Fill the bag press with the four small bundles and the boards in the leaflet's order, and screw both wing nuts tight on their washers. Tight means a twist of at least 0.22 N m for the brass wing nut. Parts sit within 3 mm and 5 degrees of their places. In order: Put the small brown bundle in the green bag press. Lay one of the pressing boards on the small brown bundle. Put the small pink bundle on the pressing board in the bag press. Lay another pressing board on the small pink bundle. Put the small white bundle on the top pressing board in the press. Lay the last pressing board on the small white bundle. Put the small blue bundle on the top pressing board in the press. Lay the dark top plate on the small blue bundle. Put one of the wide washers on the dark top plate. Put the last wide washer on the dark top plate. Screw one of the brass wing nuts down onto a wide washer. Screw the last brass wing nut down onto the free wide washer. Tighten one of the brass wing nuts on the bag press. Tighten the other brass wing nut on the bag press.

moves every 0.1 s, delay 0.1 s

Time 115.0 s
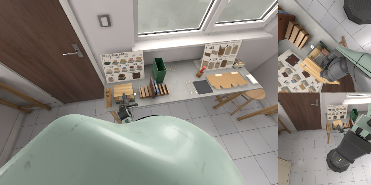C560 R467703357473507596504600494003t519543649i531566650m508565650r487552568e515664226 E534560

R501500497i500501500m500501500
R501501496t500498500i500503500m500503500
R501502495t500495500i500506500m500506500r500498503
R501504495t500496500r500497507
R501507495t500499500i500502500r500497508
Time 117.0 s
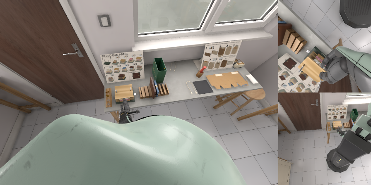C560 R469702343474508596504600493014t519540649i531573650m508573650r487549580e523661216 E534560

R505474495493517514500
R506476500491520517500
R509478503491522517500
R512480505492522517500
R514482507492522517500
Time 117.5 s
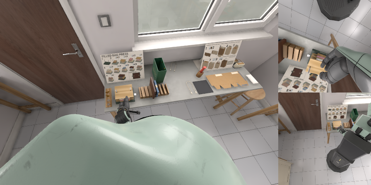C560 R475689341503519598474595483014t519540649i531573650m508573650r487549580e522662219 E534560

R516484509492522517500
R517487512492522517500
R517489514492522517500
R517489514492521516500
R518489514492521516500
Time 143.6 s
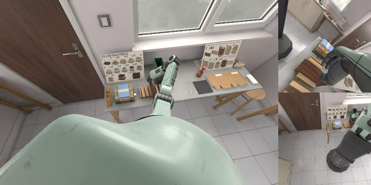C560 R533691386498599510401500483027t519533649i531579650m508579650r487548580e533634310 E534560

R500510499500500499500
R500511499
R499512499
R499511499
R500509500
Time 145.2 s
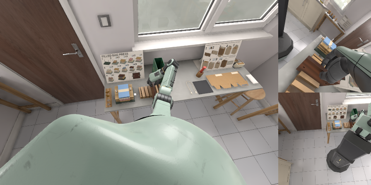C560 R532699385499599510401501483013t520540649i531572650m508572650r487548580e533635309 E534560

Rt500501500i500499500m500499500
Rt501511496i499496498m500496497r500500498
Rt502521492i498491496m499491495r500500496
Rt503527489i497487495m499488494
Rt503525490r500500496
Rm499487494r500500497
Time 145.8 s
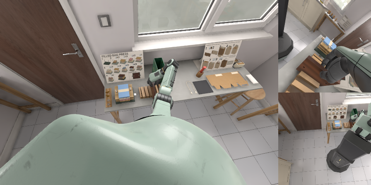C560 R532699385499600510401501483009t520542648i531570650m508570650r487548577e533635309 E534560

Rr500500497
Rr500501497
hold
Rr500501497
hold
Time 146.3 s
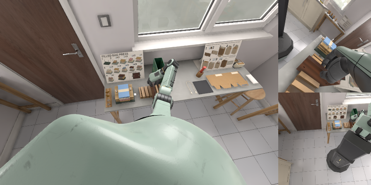C560 R532699385499600510401501483008t520543648i530570650m507570650r487549572e533635309 E534560

Rr500501497
hold
R500499500
Rt502524491r500501499
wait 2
R501492498502500500500
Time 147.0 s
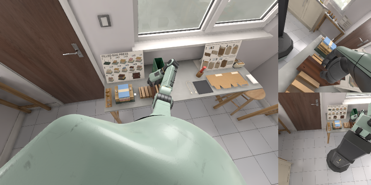C560 R532699385499600510401501483008t519543648i530570650m507570649r487551568e533635309 E534560

R501484497504500501500
R501478495506500501500
R499474495507499500500
R490479492509495497500
R481486491511492494500
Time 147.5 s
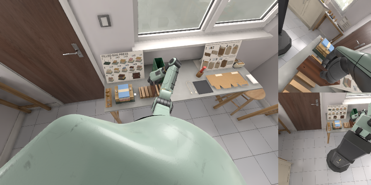C560 R532690384498598519401501483008t519543648i530570650m507570649r487551568e532640304 E534560

R474492490512490492500
R471495490513489490500
R472498489513489489500
R472498489513489490500
R472498490513488490500
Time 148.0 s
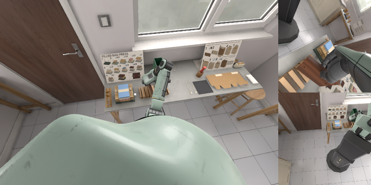C560 R520685379508590542408523468008t519543648i530570650m507570650r487551568e521651291 E534560

R472499490513488490500
R473499490513489490500
R474498490513489490500
R474499489513488490500
R475500489513488490500
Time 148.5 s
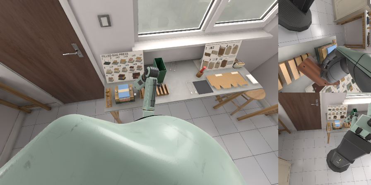C560 R505684375513575565424549458008t519543648i530570650m507570650r487551568e511659275 E534560

R477500488512488490500
R477500488512487489500
R478501488513487489500
R479502487513487490500
R480502486512487490500
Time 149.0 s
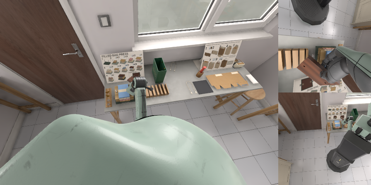C560 R491684369508555583447573457008t519542648i530570650m507570649r487551568e506664259 E534560

R481502487512487490500
R481502487512487490500
R481502487512487490500
R481503488512487490500
R481505489513488490500
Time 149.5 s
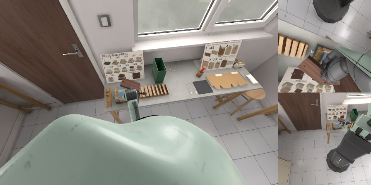C560 R480684363494534594473590465009t519542648i530570650m507569649r487551568e508665242 E534560

R482508491513489490500
R484511492512489491500
R485512493510490492500
R487511494510491493500
R490510496508494495500t501525490m500489495
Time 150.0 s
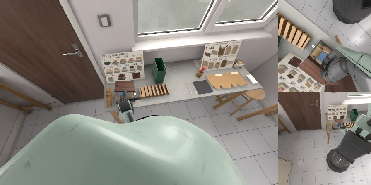C560 R470688358479516596496598483009t519542648i530570650m507569649r487551568e513665230 E534560

R494509497504496497500
R498507499502498498500
R500505500
hold
hold
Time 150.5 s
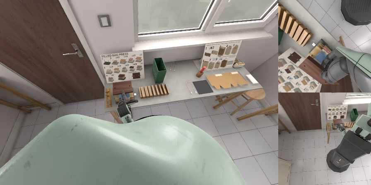C560 R466692357473510596503600491009t519542648i530570650m508569649r487551568e515664227 E534560

hold
hold
hold
R500501501501500501500
R500503501
R501503500
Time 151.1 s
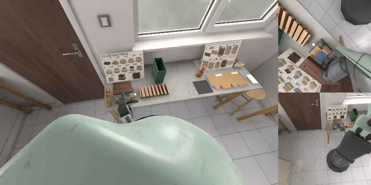C560 R466693357473509596502600491009t519542648i530570650m508569649r487551568e515664227 E534560

R501503500501501500500
R501504501
R501503501
R500501500
hold
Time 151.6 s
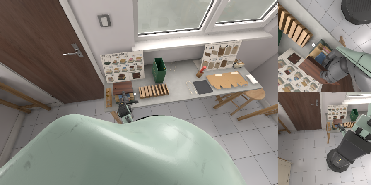C560 R467695358474509596502600491009t519542648i530570650m508569649r487551568e515664227 E534560

hold
hold
R500502500500500501500
R500505499
R501506499
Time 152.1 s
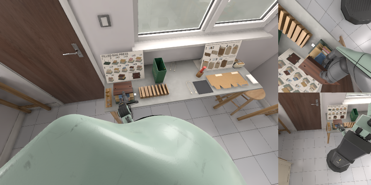C560 R467696358473509596502600491009t519542648i530570650m508569649r487551568e515664227 E534560

R501505500
hold
R500500500
hold
hold
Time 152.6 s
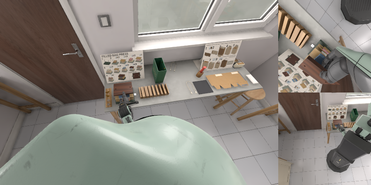C560 R467698357473509596502600491009t519542648i530570650m508569649r487551568e515664227 E534560

R500498499500501500500t500513496i499494498m500495498
R500496500t500499500i500499500m500499500
R500496500i500501500m500501500
R500497499
R500498498t500501500i500501500m500501500
R500498497t500500499i500501500
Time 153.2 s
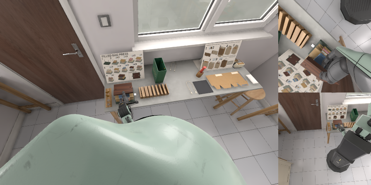C560 R467696357474509596502600491013t519540649i530572650m508571650r487551568e515664227 E534560

R501499496t500496499i500504499m500504499r500500501
R501501495t500495499i500505499m500505499r500498506
R501504495t500496501m500505500r500499506
R501506494t500499501m500502501r500499507
R501508494i500500501r500499506
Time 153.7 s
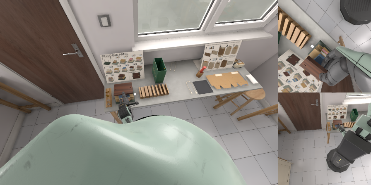C560 R467697355474509596502600491023t519535648i530577649m508577649r487550573e516664226 E534560

R501509493m500499500r500499505
R502509490i500499500r500499503
R502507488
R502501487i500498500
R502497487
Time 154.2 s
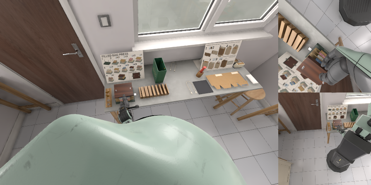C560 R468701350474509596502600491023t519536649i530577650m508577650r487548579e519663221 E534560

R502496488
R501496491
R501498495
hold
hold
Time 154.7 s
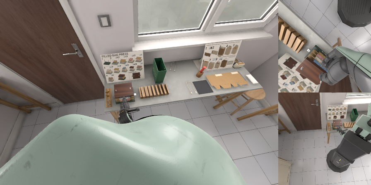C560 R469699345474509596502600491022t519536649i530576650m508577650r487548579e521662218 E534560

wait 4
R499501500
hold
R500500500
hold
Rt500499500i500503500m500499500
Rt500489502i499515503m499490493
Rt500472503i496529503m498478473
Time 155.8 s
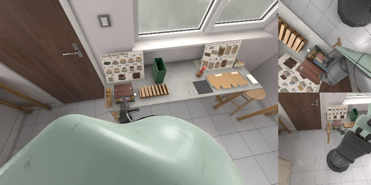C560 R469700345474509596502600491022t519535649i530577650m508577650r487548579e521662218 E534560

Rt500461500i492535499m499478454
Rt501468498i493531496m500488453
Rt500478496i493520495m501498474
Rt500489497m501499490
Rm501500495
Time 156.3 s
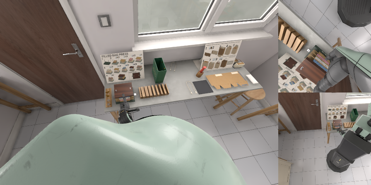C560 R469700345474509596502600491077t519492649i522623649m507552595r487548579e521662218 E534560

hold
Ri500504499
hold
hold
R492498495497502504500t500506502i500498501
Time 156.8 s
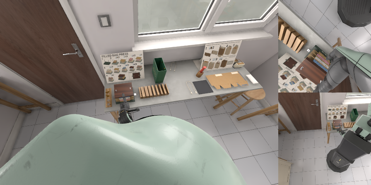C560 R469700345474509596502600491083t519487647i519624649m508552590r487548579e521662218 E534560

R483496491493506508500t500510501i500494501
R478495489489510512500t500512501i500491501
R476495489486513516500t500511500i500491500
R475495489484514518500t500510500i500492499
R474494490483515518500t500510500i500492500
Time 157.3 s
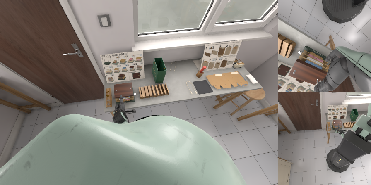C560 R460698340485520597482596477064t519500649i520614650m508552590r487548579e521663223 E534560

R473495492482515517500t500509497i500491500
R474497494482515516500t501510490i500490495
R473498498481516516500t501510485i500490489
R473499501481516516500t501507487i501491485
R473501504481516515500t501506489i502492486
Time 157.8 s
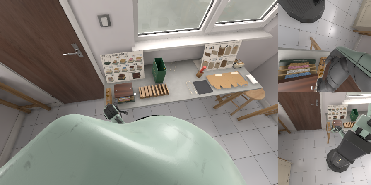C560 R447697336502549587445573460039t520517639i520597645m508552590r487548579e512665236 E534560

R474503508481516514500t501507494i502491491
R477505512480515513500t501509496i502491496
R479507515479515513500t501504500i500502500
R480509517479516512500t500502499i500499499m500500498r500500499
R482511517480516512500t500495500i500498500m500501500r500500501
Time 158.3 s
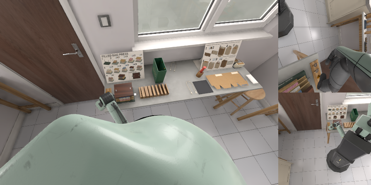C560 R433701339508579561417540460022t522528629i523585630m508552590r487548579e499664253 E534560

R485514516480515511500t500498500i501495500r500500501
R488517515479515511500t500503500i500496500m500500501
R491521514478515510500i500497500
R495525512478514509500t500505500
R499529509481512508500t501500500
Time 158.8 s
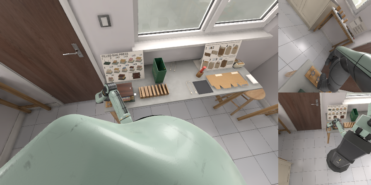C560 R425711346504598522403509478019t522529629i523581630m508553590r487548580e492660270 E534560

R502531507486510507500t501505498i501493497m500500497r500500497
R503528504493506504500t500499500i500500501m499500500r500500499
R503523503498501501500t500499500i500501500m500500501
R502518501t499500501i499504501r500500501
R501512501501500500500r500500501
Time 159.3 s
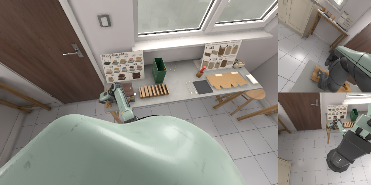C560 R425726349496600499400496492016t523531628i523579630m508552589r487548579e491656280 E534560

hold
R500502500
hold
hold
hold
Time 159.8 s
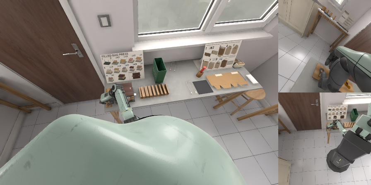C560 R425729349496600499400496492016t522532629i523581630m508552590r487548580e491656280 E534560

R501502499
R501504499
R501507500
R500507500
R500506500
R501505499
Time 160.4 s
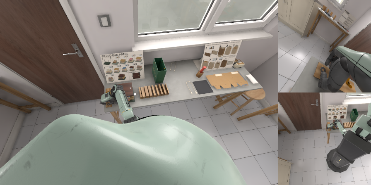C560 R425732349496600499400496492016t522532629i523581630m508552590r487548580e491656280 E534560

R501504500
R500503500
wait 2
Rt500501500i500499500
Rt500505500i500495500
hold
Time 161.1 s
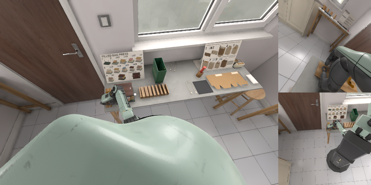C560 R426733349497600500400496492015t522532629i523581630m508552590r487548580e491656281 E534560

Ri500495500
Ri500495500
Ri500495500
Rt500502500i500495500
Rt500499499i500499499m500500499
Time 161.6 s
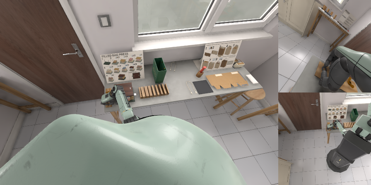C560 R425733349496600499400496492007t522537629i524574631m508552590r487548580e491656281 E534560

Rt501502498i501498498m500500496r500500497
Rt501503498i501496498r500500496
Rm500500496
Rt500503500m500500496r500500497
Rm500500496r500500497
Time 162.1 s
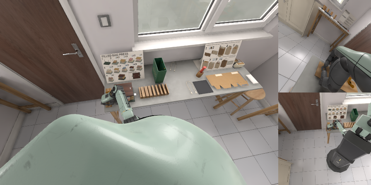C560 R426734349496600499400496492007t522537628i524573630m508553586r487548576e491656281 E534560

Rt500502499i500497499m500500496r500500497
Rt500502499i500498499r500501498
hold
R500500500m500500501
R500499500
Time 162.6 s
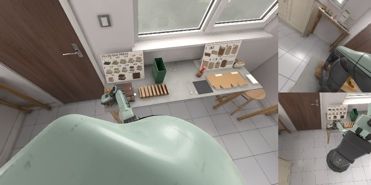C560 R426733349497600499400496492007t522537628i524572630m508553580r487549572e491656281 E534560

R500497500
R500496500
R500494500
R500493500
hold
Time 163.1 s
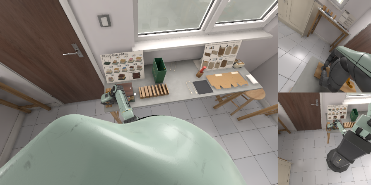C560 R426731349496600500400496492007t522537628i524572630m508553581r487549572e491656280 E534560

R500499500
hold
R500499500
R500498500
R499489500
R498478500
R497467499
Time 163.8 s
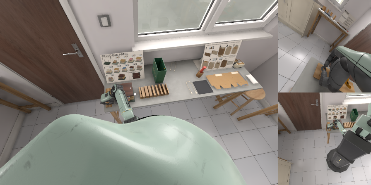C560 R425729349496600500400496492007t522537628i524572630m508553581r487549572e491656279 E534560

R497461499
R497459499
R497459499
R499459501t500503499i500497499
R503461503i501496499m500500499r500501499
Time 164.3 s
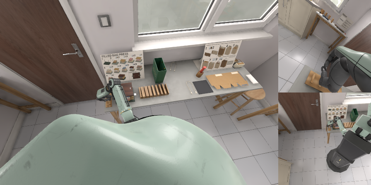C560 R424708349496600500400496492007t522537628i524572630m508553581r487549572e491657278 E534560

R515473509m500501498r500501498
R528487515t501504499m500501497
R534496517
R534500517
R534501517t500503499
